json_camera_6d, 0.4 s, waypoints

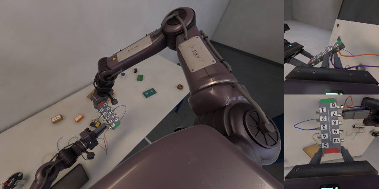R -246 55 638, -38 56 74, -56 49 -66, 60. L -219 185 621, 56 -49 67, 3 82 58, 14. Camera 846, 0 -63 -78
{"right": {"position": [-0.246, 0.055, 0.638], "rotation": [0.733, 0.669, -0.127, -0.564, 0.492, -0.663], "gripper": 0.060}, "left": {"position": [-0.219, 0.185, 0.621], "rotation": [0.825, 0.309, -0.473, 0.025, 0.816, 0.578], "gripper": 0.014}}

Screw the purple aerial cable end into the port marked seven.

{"right": {"position": [-0.246, 0.054, 0.638], "rotation": [0.734, 0.666, -0.131, -0.564, 0.491, -0.665], "gripper": 0.050}, "left": {"position": [-0.218, 0.185, 0.622], "rotation": [0.527, -0.410, -0.744, 0.636, 0.771, 0.026], "gripper": 0.014}}
